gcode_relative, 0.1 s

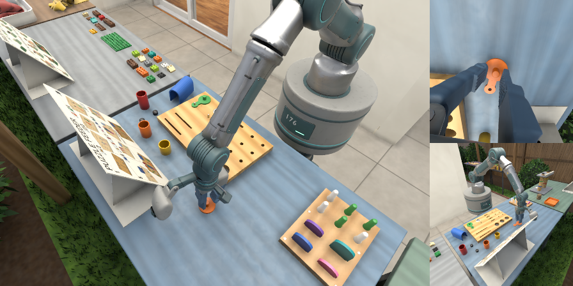R 661 30 33, 7 -2 -100, 98 -19 7, 28. Base. Camera 853 294 729, -41 -47 -78, -76 65 1

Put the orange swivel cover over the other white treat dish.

G91 G1 X-0.2 Y0.2 Z-2.7
